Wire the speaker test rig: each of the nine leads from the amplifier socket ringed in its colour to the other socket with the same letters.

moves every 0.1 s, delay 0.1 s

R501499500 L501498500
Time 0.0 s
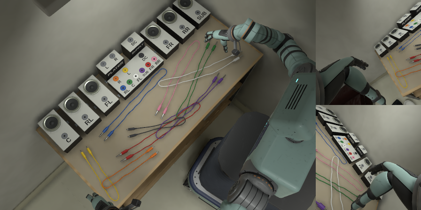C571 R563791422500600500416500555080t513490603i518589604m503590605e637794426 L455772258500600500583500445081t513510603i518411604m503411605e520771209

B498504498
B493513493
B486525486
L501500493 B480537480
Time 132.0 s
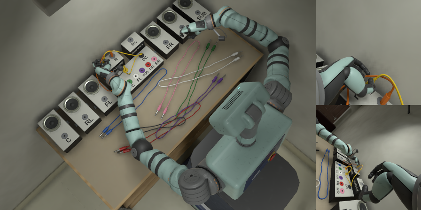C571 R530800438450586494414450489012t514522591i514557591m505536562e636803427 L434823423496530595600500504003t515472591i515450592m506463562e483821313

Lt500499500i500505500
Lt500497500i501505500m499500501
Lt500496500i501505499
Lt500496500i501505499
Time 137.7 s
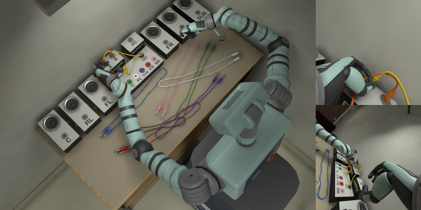C571 R530800438450586494414450489012t514522591i514557591m505536562e636803427 L434826422496530595600500504000t515468591i516457592m505463558e484822312

Lt501489494i502510493
Lt500495496i501503496m500500501
Lt499503499i499494499
Lt499507500i498489500m500500506
Lt499509500i498489500
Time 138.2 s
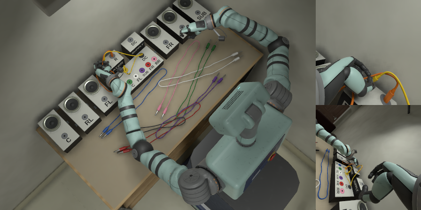C571 R530800438450586494414450489012t514522591i514557591m505536562e636803427 L434826422496530595600500504000t515469590i516454591m506463557e484822312

Lt500507500i498490500m500500502
Lt500503500i499497500m500500502
hold
Li500502500
hold
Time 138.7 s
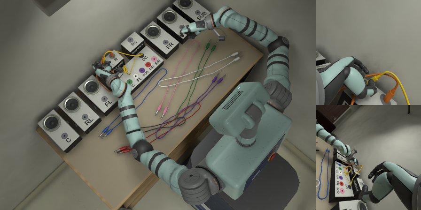C571 R530800438450586494414450489012t514522591i514557591m505536562e636803427 L434826422496530595600500504010t514476590i514445592m506464562e484822312

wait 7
L500499500
L500499502
L501498503
L500499502
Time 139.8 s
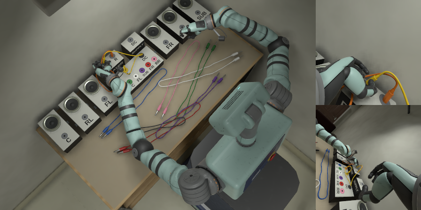C571 R530800438450586494414450489012t514522591i514557591m505536562e636803427 L434826423496530595600500504010t514476590i515445591m506464562e484821313

hold
L500498499
hold
Lm499500501
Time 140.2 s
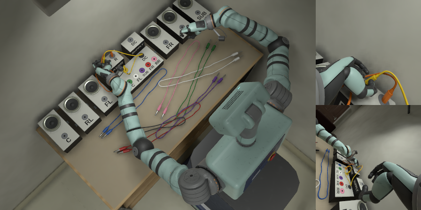C571 R530800438450586494414450489012t514522591i514557591m505536562e636803427 L434827424496530595600500504010t514476590i515445592m506464562e484821314

hold
Lt501496500i501505500
Lt501495500
hold
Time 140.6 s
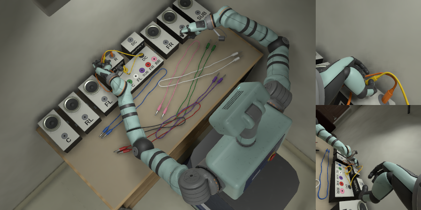C571 R530800438450586494414450489012t514522591i514557591m505536562e636803427 L434827424496530595600500504007t514475590i515447592m505464563e485821314

Lt500501500i500505500
Lt499503500i500505500m501500500
Li500505500
Lt500502500i501505500
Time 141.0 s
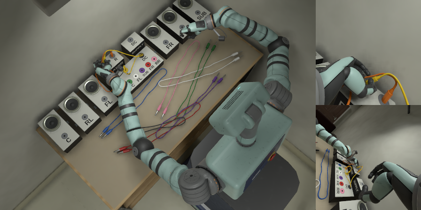C571 R530800438450586494414450489012t514522591i514557591m505536562e636803427 L434827424496530595600500504004t514474590i515452592m505464563e485821314

Li501505499
Li501505499
Li500505498
Li500502499
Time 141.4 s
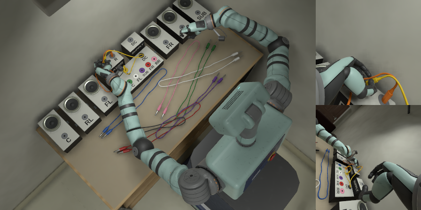C571 R530800438450586494414450489012t514522591i514557591m505536562e636803427 L434827424496530595600500504003t514476590i516458591m506464563e484821314

Lt500496499i500502499m500500499
Lt500498500m499500500
Lt500495500i500502499
Lt500495501i500502500
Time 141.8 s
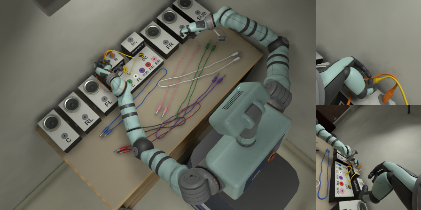C571 R530800438450586494414450489012t514522591i514557591m505536562e636803427 L434827424496530595600500504000t515473590i516460591m505464562e485821314

Lt500494500
Lt500494500
Lt500493499i500501499
Lt501494497i501505497m500500499
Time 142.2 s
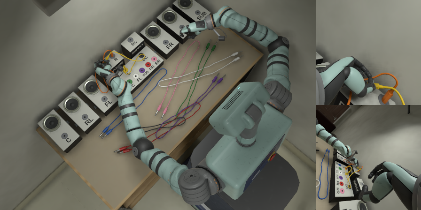C571 R530800438450586494414450489012t514522591i514557591m505536562e636803427 L434827424496530595600500504000t514471592i516459592m505464562e485821314

Lt501491494i502509493m500500498
Lt502488492i503512491m500500497
Lt502487492
Lm500500497
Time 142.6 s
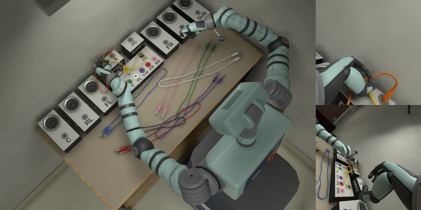C571 R530800438450586494414450489012t514522591i514557591m505536562e636803427 L434827424496530595600500504000t515470592i516459592m505464560e485821314

hold
R498498498500501499500 L501497498t501490494i502508494
R494499497499503499500 L501496498t500498497i500497498m500500502
R487499496497507498500 L500494496t500506499i499487500m500499503
R481499494496510496500 L500491493t500508499i498485500
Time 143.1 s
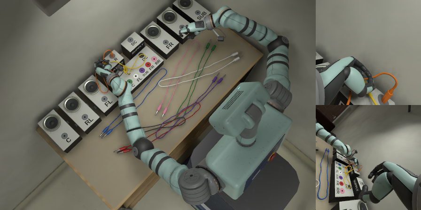C571 R529800438451587494414450492012t514522591i514557591m505536562e635802428 L434826424496530595600500504000t514470591i516458591m505464558e484821314

R477500494495512495500 L500489488t500509500i498486501m500500502
R476500493495513495500 L501487482t500505500i499494500
R475499493494514496500 L501487478498502501500m500500501e486502480
R475499493494514497500 L500488477496505502500m500500501
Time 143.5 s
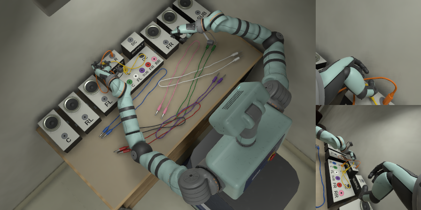C571 R519801436456590495410457510012t514522591i514557591m505536562e627798431 L434822419496530595600500504012t514478590i514443591m505463561e483823309

R475500494494514497500 L499490477494509503500
R476500494493514497500 L500491476492512504500
R476501494492515498500 L500491476490513505500
R476502494493515498500 L500491477490513505500
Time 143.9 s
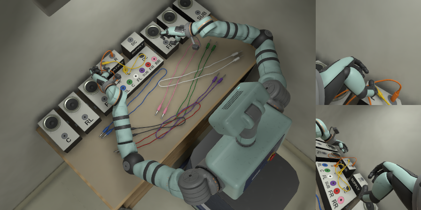C571 R508802434460592495413464534012t514522591i514557591m505536562e615797432 L434818410506539592600504492013t514478590i514443591m505463562e474820297

R476504493493514499500 L500491477491514506500
R476506494492515500500 L499491477491514507500
R476506494492515500500 L499491477491513507500
R476507494493515500500 L500491477491513507500
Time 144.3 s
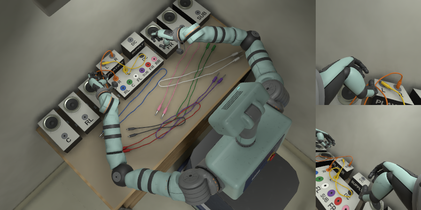C571 R497805432461592493423471556012t514522591i514557591m505536562e602798431 L434816400519553583595511471013t514478590i514443591m505463562e464810285

R476508494493515501500 L500491477492513508500
R477508494492515502500 L501491477493512508500
R477507494492515502500 L501491477493512509500
R477507495493515502500 L501491478494512509500
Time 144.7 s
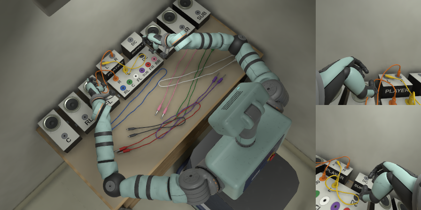C571 R486808429458590491438479575012t514522591i514557591m505536562e588801427 L434813389526565571586517453013t514478590i514443591m505463562e459799275

R477507495493515503500 L501492478494512509500
R477508494493516504500 L502492478494512509500
R477508494493516504500 L502492478495512510500
R478508494493516504500 L502491478496511511500e500487485
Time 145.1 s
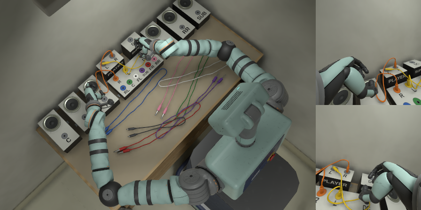C571 R475812427452588491458486590012t514522591i514557591m505536562e576803421 L434811379528575560574524436013t514478590i514443591m505463562e458791266

R478508495494516505500 L503492478496511510500
R478508495495516506500 L503492478497511510500
R478508494495515506500 L502492478497511511500
R479508494495515506500 L502493478498511511500
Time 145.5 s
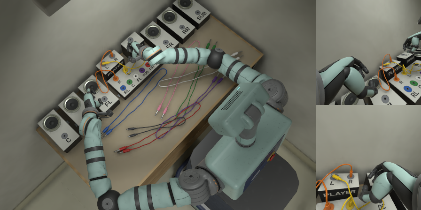C571 R464817425445583495482494598012t514522591i514557591m505536562e564804411 L435808369524582551557530424013t514478590i514443591m505463562e458786258

R485506496496512505500 L503493478499511510500
R491503497498508503500 L503492478499510510500
R496501498499504502500 L503492478500510511500
L503492478500510511500
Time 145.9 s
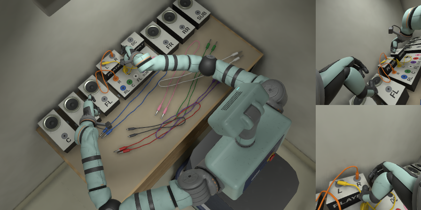C571 R456820423439579500500500600012t514522591i514557591m505536562e556803403 L435806359518587546539537416013t514478590i514443591m505463562e460784250

L503492478501510510500
L502492478502509510500
L502493477502509510500
L503493477502509510500
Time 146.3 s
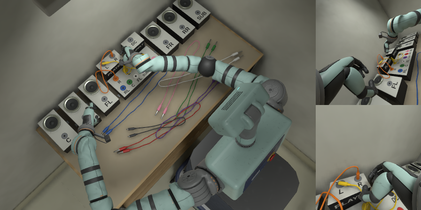C571 R455820423438579501501500600012t514522591i514557591m505536562e555803403 L435803349510588546520543412013t514478590i514443591m505463562e463784242

L503493478503509509500
L502493479503508509500
L502495484503506507500
L502496489502505504500
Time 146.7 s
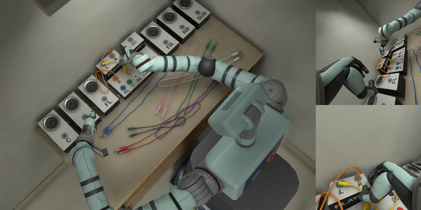C571 R455820423438579501501500600012t514522591i514557591m505536562e555803403 L435801339503587548502548412013t514478590i514443591m505463562e467785234

L501497494
hold
hold
hold
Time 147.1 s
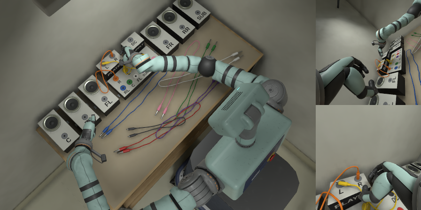C571 R455820423438579501501500600012t514522591i514557591m505536562e555803403 L435800336503587550496550413013t514478590i514443591m505463562e468786233

hold
L502499500
L503499501
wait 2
R497503500
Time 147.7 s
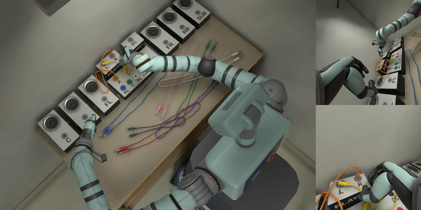C571 R455820423438579501501500600012t514522591i514557591m505536562e555803403 L436800337503587550496550413013t514478590i514443591m505463562e468786233

R492509500
R488514500
R485518500
R489517501
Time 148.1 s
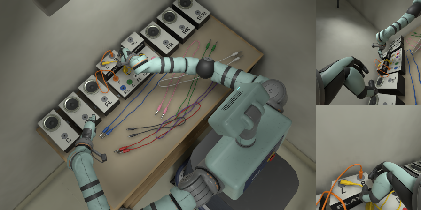C571 R451825423439579501501500600012t514522591i514557591m505536562e553801399 L436800337503587550496550413013t514478590i514443591m505463562e468786233

R495514500
R500509499
R502505500
R502502500
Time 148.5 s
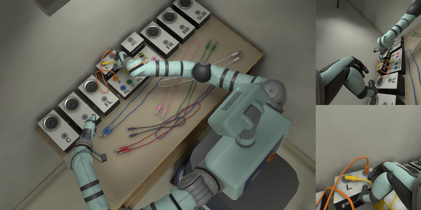C571 R447831423439579501501500600012t514522591i514557591m505536562e549800395 L435800337503587550496550413013t514478590i514443591m505463562e468786233

hold
hold
hold
R503498500t500504500i500495500
hold
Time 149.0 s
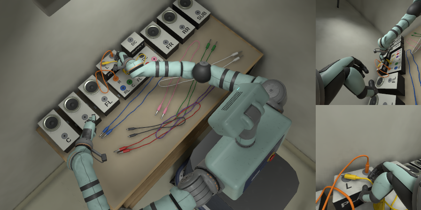C571 R447832423438579501501500600012t514522591i514557591m505536562e549801395 L436800337503587550496550413013t514478590i514443591m505463562e468786233

hold
Rt500503500i500495500
Ri500495500
Rt500502500
